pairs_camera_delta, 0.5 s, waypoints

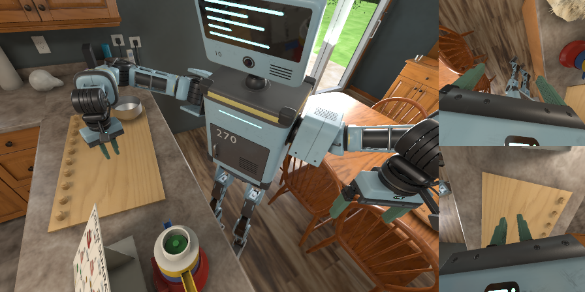R -378 25 721, -6 74 68, -70 45 -56, 22. L 319 154 461, -6 72 69, -100 -9 1, 110. Base. Camera 797, 6 -72 -69

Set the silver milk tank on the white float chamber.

R: position x=-97 y=-95 z=+120 rotation rx=-0.5 ry=+13.7 rz=+12.9 | L: position x=+0 y=+0 z=+0 rotation rx=+0.0 ry=+0.0 rz=+0.0 | base forward=+0 left=+0 turn_left=+0.0
